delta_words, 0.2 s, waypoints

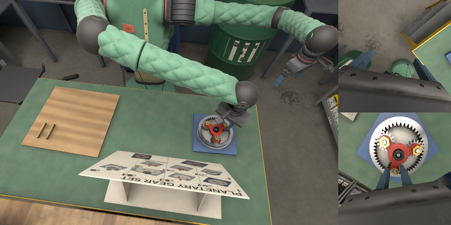R 242 684 345, 0 100 1, -78 -1 62, 28. L 521 617 530, 0 100 0, -88 0 -47, 110. Camera 746, 1 86 50, 100 -2 0

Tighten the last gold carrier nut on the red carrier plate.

R up 8 away 1 tipaway 0 L right 0
